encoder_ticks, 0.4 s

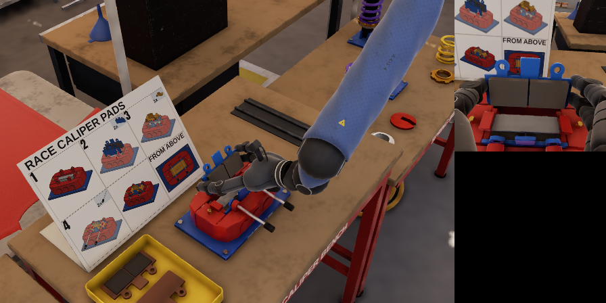R joints 122 5 -128 117 -62 -46 -72, 846 70 132, 88 6 -46, 7 -100 0, 126, tips 0 -77 177, 15 71 179, -15 71 178. Torso joints 588. Base. Camera 220 689 1000, 52 -52 -68, -72 -69 -2
3436,2100,589,3374,1340,1521,1227,126,0,-77,177,15,71,179,-15,71,178,588,0,0,2048

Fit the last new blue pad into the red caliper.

3425,2096,585,3373,1334,1504,1237,111,0,-45,179,15,46,180,-15,44,179,588,0,0,2048
